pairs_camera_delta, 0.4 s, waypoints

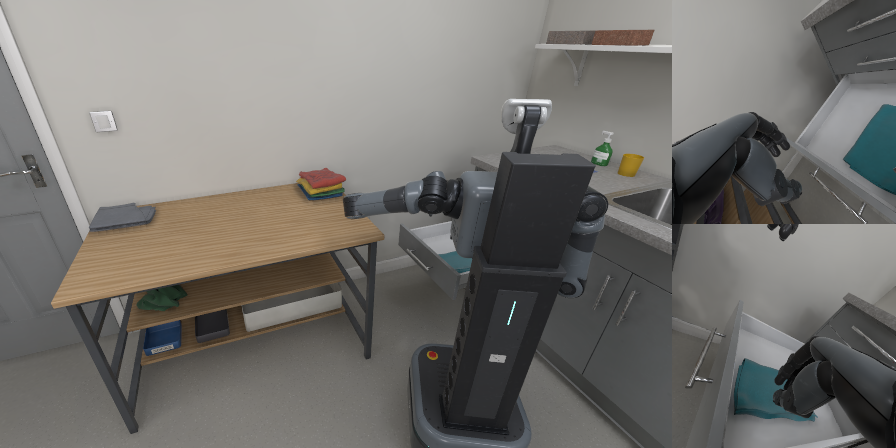R 564 105 1573, 4 75 67, 12 -67 74, 6, tips 16 36 123, 24 58 125, 6 58 124, -14 58 121. L 424 -67 1560, 2 82 57, -5 57 -82, 46, tips 17 -15 124, 26 -78 125, 6 -78 124, -15 -78 121. Base. Camera 1515, -1 -88 -48

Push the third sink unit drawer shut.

R: position x=-78 y=+33 z=-24 rotation rx=+1.7 ry=+7.4 rz=+3.4 thumb thumb_x=+0 thumb_y=+0 thumb_z=+0 index index_x=+0 index_y=+0 index_z=+0 middle middle_x=+0 middle_y=+0 middle_z=+0 ring ring_x=+0 ring_y=+0 ring_z=+0 | L: position x=-50 y=-32 z=-9 rotation rx=+0.0 ry=+0.8 rz=+0.8 grip=+1 thumb thumb_x=+0 thumb_y=+0 thumb_z=+0 index index_x=+0 index_y=-1 index_z=-1 middle middle_x=+0 middle_y=+0 middle_z=+0 ring ring_x=+0 ring_y=+0 ring_z=+0 | base forward=+0 left=+0 turn_left=+0.0
